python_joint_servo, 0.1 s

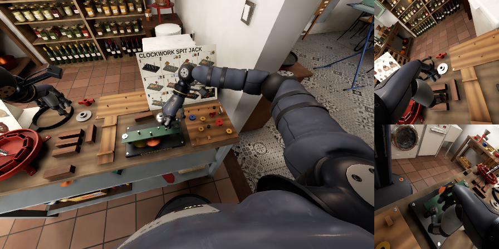R joints 78 32 -89 85 119 -75 -68, 464 -71 916, -15 -4 -99, -45 89 3, 19, tips 17 23 107, 17 70 107, 6 43 73, -10 41 63, -22 40 57. L joints 87 65 -80 113 58 -81 65, 555 319 1045, 1 0 -100, -96 -29 0, 37, tips 15 -21 124, 23 -73 125, 6 -73 125, -10 -41 66, -21 -39 59. Torso joints 702. Base. Camera 120 -20 1403, 55 -16 -82, -28 -96 0
right.servo_j([1.356, 0.566, -1.549, 1.492, 2.080, -1.313, -1.186])
right.gripper.move(0.019)
right.move_thumb(0.017, 0.023, 0.107)
right.move_index(0.017, 0.070, 0.107)
right.move_middle(0.006, 0.043, 0.073)
right.move_ring(-0.010, 0.041, 0.063)
right.move_little(-0.022, 0.040, 0.057)
left.servo_j([1.520, 1.137, -1.389, 1.966, 1.018, -1.415, 1.132])
left.gripper.move(0.037)
left.move_thumb(0.015, -0.021, 0.124)
left.move_index(0.023, -0.073, 0.125)
left.move_middle(0.006, -0.073, 0.125)
left.move_ring(-0.010, -0.041, 0.066)
left.move_little(-0.021, -0.039, 0.059)
torso.move(0.702)
base.move(0.000, 0.000, 0.000)

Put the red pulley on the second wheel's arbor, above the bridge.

right.servo_j([1.406, 0.643, -1.540, 1.529, 2.125, -1.368, -1.199])
right.move_index(0.017, 0.071, 0.107)
right.move_middle(0.006, 0.043, 0.074)
right.move_ring(-0.010, 0.041, 0.064)
right.move_little(-0.022, 0.040, 0.058)
left.servo_j([1.520, 1.136, -1.389, 1.967, 1.017, -1.417, 1.134])
left.move_ring(-0.010, -0.040, 0.065)
